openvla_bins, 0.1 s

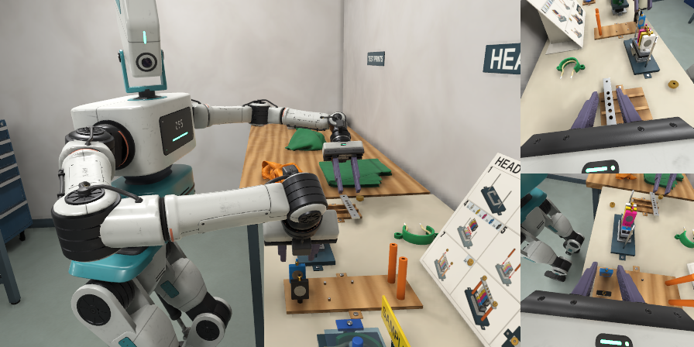R 78 170 764, 5 52 85, 100 -5 -3, 47. L 282 48 1145, 3 87 -49, -100 5 2, 44. Base. Camera 489, -6 -95 -30

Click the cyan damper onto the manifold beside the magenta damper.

128 134 129 128 128 128 93 128 128 128 128 128 128 87 128 128 128
